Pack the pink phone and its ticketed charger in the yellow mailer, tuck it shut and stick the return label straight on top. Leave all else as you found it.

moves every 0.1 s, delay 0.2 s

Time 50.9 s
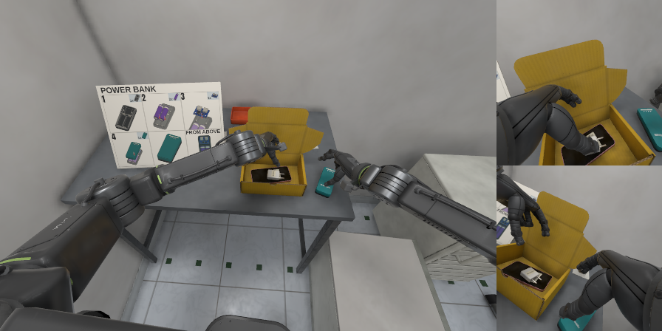C551 R553625346466590528498470595066t513500604i520579606m505579605r492534556l482533550e614582253 L519616361549586514502515401067t513500604i520421606m505420606r491466556l482467550e428591300 E507550

R475494500500503500500t500505500m500495500 L497440508514501499500t500495500i500505500
R476494500t500505500i500506499m500495500 L498442518513504499500t500495500i500504500m500505500
R475495501499503500500t500505500m500494500 L499442527512506500500t500494500i500505500m500506500
R475499501499503499500t500505500 L501448536510508501500t500490500i500509500
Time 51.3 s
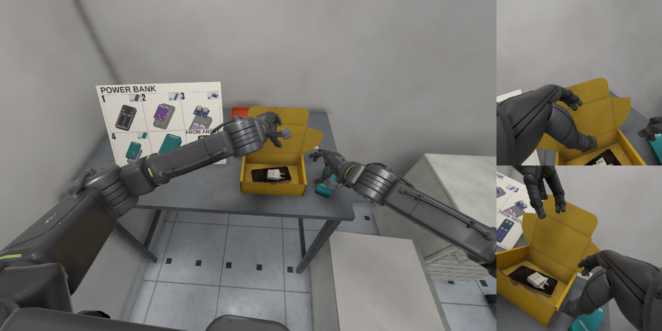C551 R545623347466590528501470595061t513507604i520587605m505573605r492534556l482533550e611585256 L518597363550582528502531405054t513494605i520427606m505427606r492466556l482467550e427586303 E507550

R474504501t500504500m500495500 L503454543508510501500t500496500i500505500m500505500e508467516
R476513500499503499500t499504500m500495500 L503471542505510501500t500496500i500504500m500505500e509470514
R478523500t499503500m500495500 L502490537503509501500t500497500i500504500m500505500
R483532499499503500500t500503500m500496500 L502511525502507501500i500503500m500502500l501500499
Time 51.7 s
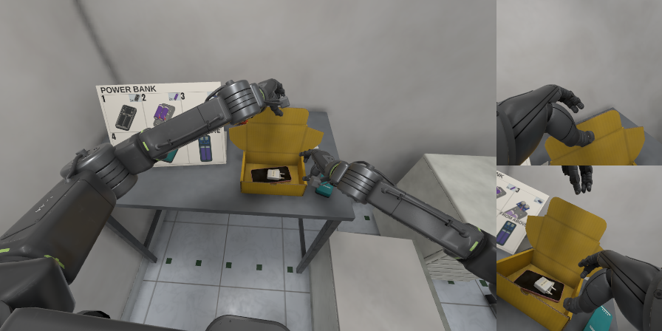C551 R537624347468591528503471596053t513512604i520587605m505567605r492534556l482533550e605590260 L519582376552580530492539408041t513487605i520434606m505433606r492466556l482467550e429576308 E507550

R490537499t500503500 L501526514501505501500t500501500i500501500m500501500l501500500
R495530498t500503500e489513499 L500527505501503501500t500499500i500502500m500502500
Rt500501500i500497501m500499500r500500499l500500499 L499518501t500493499i500505499m500505499r500500499l500500499
Rt500498500i500498500 Lt500499500i500501500m500501500r499500500l500499500
